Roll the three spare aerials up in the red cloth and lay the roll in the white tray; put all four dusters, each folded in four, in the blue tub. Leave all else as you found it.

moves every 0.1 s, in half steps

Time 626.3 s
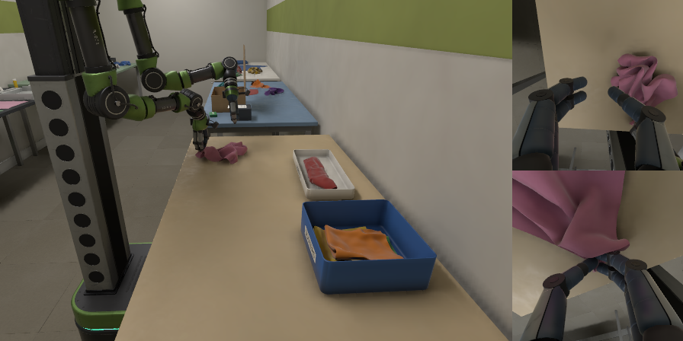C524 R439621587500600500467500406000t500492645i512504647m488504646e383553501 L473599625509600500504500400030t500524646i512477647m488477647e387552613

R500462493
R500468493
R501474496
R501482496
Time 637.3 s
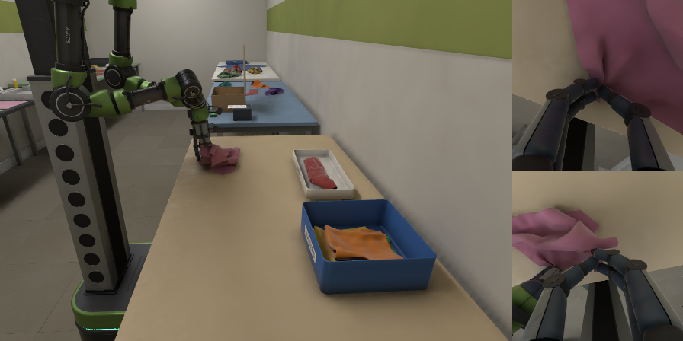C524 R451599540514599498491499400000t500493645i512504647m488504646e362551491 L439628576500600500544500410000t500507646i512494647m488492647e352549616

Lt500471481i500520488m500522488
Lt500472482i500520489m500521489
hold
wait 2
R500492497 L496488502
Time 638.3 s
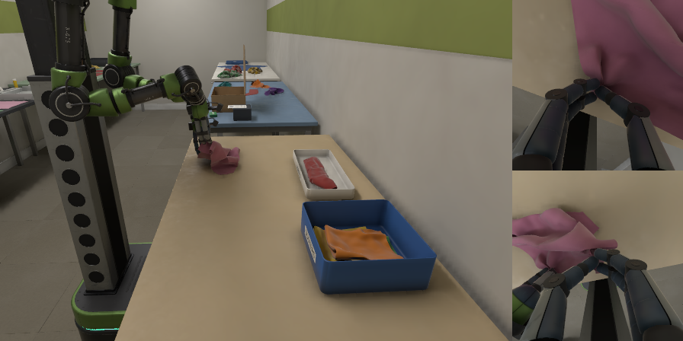C524 R452595538515599499491500400000t500493645i512504647m488504646e362551491 L440621577502600501542499409000t500505645i512495646m488493646e350549616

R502464487500500497500 L508432506502508494500
R504462488 L510430507502510494500
R507460488500500497500 L511428508503512492500
R508460486501500496500 L516426509502512491500
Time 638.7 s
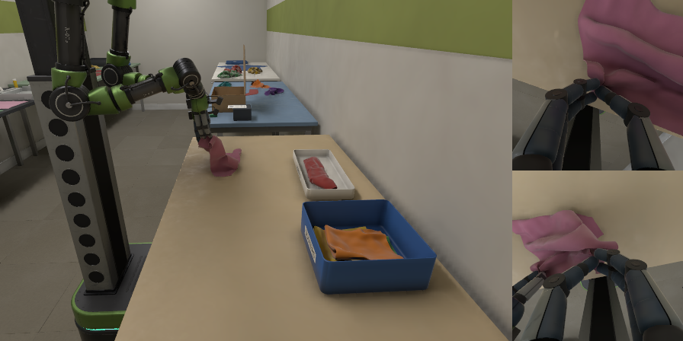C524 R453589536516599499491500400000t500493645i512504647m488504646e362551492 L441609578506600502537499407000t500505645i512495646m488493646e348548616

R510458487499500494500 L520424510503514490500
R511456486500500493500 L524422511503514490500
R512454487500500493500 L529422512503514490500
R515454486500500493500 L534420511503514490500
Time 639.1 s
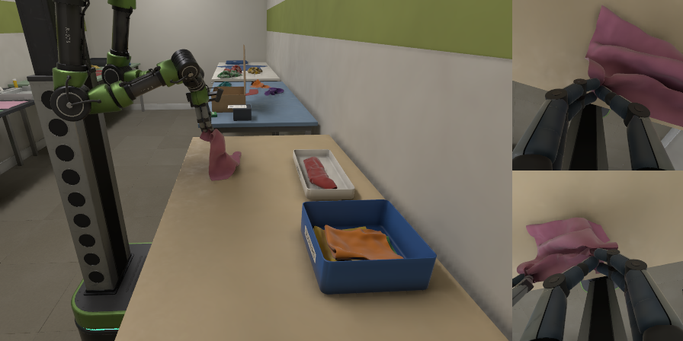C524 R455582534520598499491501400000t500493645i512504647m488504646e362551493 L446596580513599502529498404000t500505645i512495646m488493646e349549615

R517454488 L537420510503514490500
R518452489499500494500 L537420510503516490500
R520450490499500494500 L537420510503516490500
R520450493500500493500 L537420510504514488500
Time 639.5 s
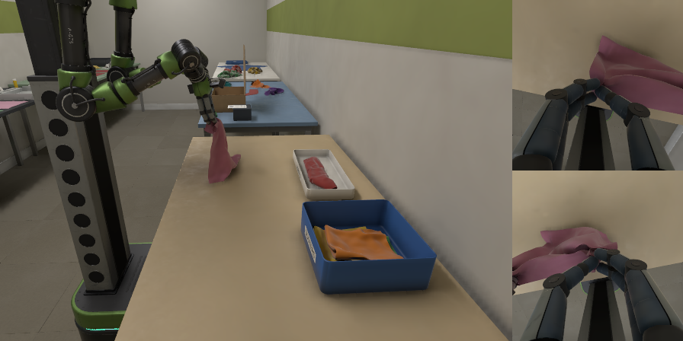C524 R458574532523597499491501400000t500493645i512504647m488504646e365551494 L452583581519598502520498402000t500505645i512495646m488493646e355550612

R522448494502500491500 L536420509504512488500
R522448494502500491500 L532422507504510488500
R524446495500500490500 L532422507501508488500
R525446496500500490500 L532426507501506488500
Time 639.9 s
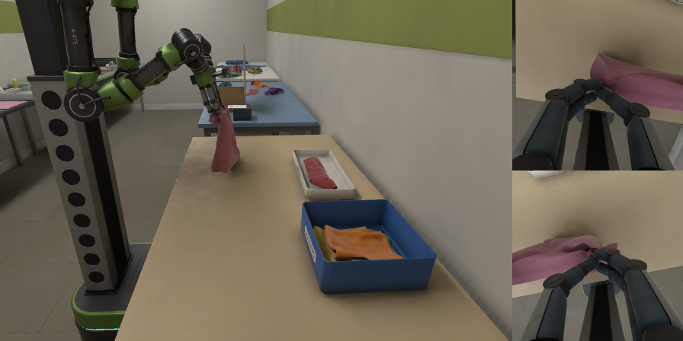C524 R462566531528596500491502400000t500493645i512504647m488504646e370552496 L459570583526597502515498401000t500505645i512495646m488493646e363552610

R525448496501500488500 L531428506501506488500
R525448496503500490500 L531432506501506488500
R524450498502500491500 L529434504501506488500
R524450498502500491500 L528438503503506490500
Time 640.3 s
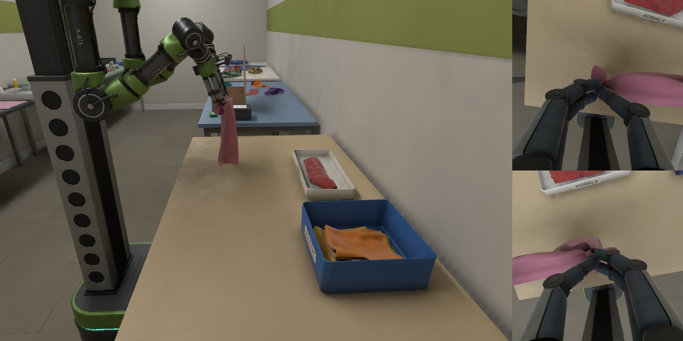C524 R467557531533594501491504400000t500493645i512504647m488504646e376553497 L464559583532595502511498401000t500505645i512495646m488493646e371553609

R523454500500500493500 L526442502503506490500
R523456500500500493500 L525446504502506491500
R520462500500500493500 L522452501500506493500
R514472501 L514468501
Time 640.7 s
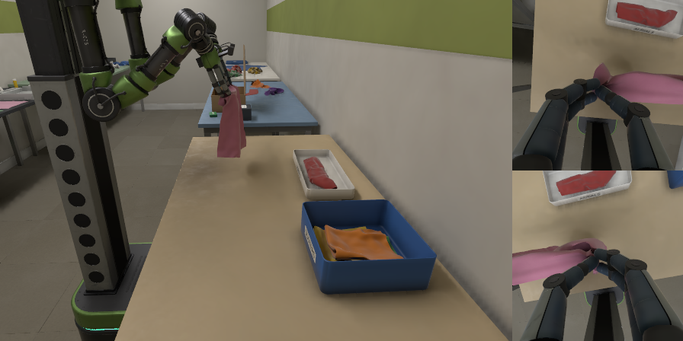C524 R471551531537593501491505400000t500493645i512504647m488504646e382553499 L469551584537593501508498400000t500505645i512495646m488493646e379553608

L507482500
L500494500501500498500
L497496500
L497498500
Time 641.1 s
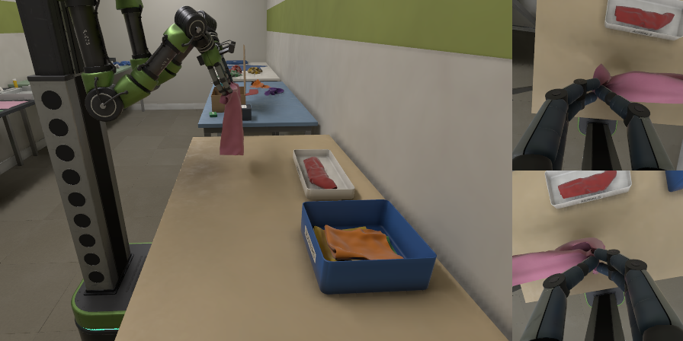C524 R472549531538593501491505400000t500493645i512504647m488504646e383553499 L469549584537593502508499400000t500505645i512495646m488493646e381553608

hold
hold
hold
hold
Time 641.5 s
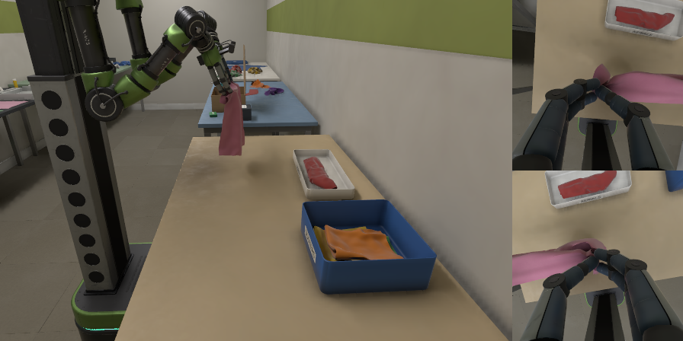C524 R472549531538593501491505400000t500493645i512504647m488504646e383553499 L469549584537593502508499400000t500505645i512495646m488493646e381553608

hold
hold
hold
hold
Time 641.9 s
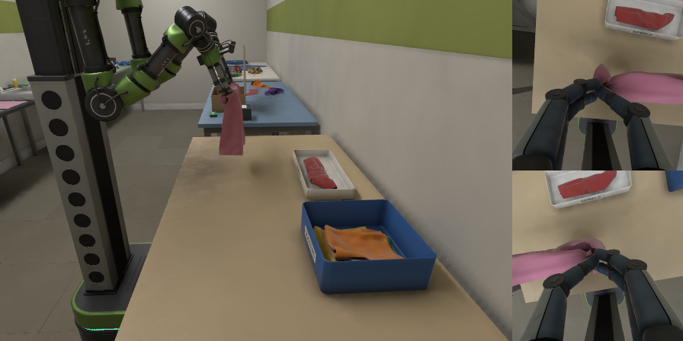C524 R472549531538593501491505400000t500493645i512504647m488504646e383553499 L469549584537593502508499400000t500505645i512495646m488493646e381553608

hold
hold
hold
hold
